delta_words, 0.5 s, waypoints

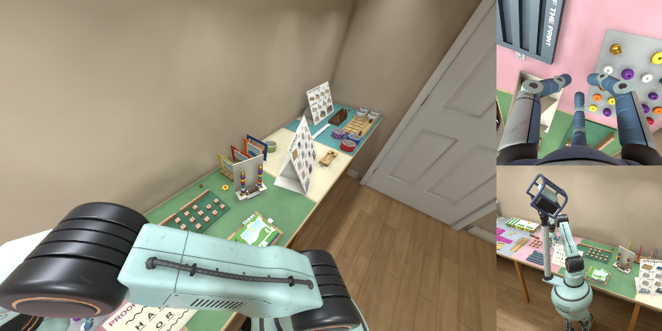R -462 643 21, 9 99 -8, -59 12 80, 29, tips 0 -23 147, 20 12 147, -19 11 147. Base. Camera 741, 0 67 74, 100 0 0

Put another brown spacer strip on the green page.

R left 24 down 19 near 128 tipaway 4 ccw 9 tipleft 5t500501500i500500500m501500500 B500500500
